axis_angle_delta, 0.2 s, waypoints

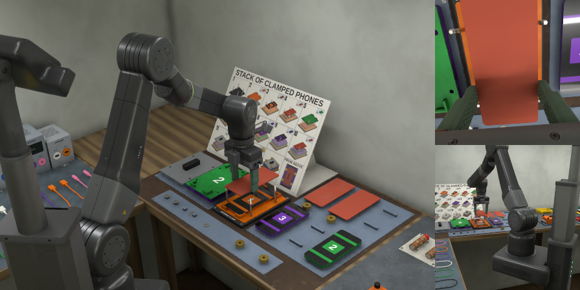R 505 -282 92, 0 0 -100, -67 -75 0, 71. Camera -1004 -496 1038, 87 16 -47, 15 -99 -7

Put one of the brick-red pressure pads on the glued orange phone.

position: 0.0 0.5 -2.7; rotation: 0.99 0.01 0.11 0.2; gripper: 6.0
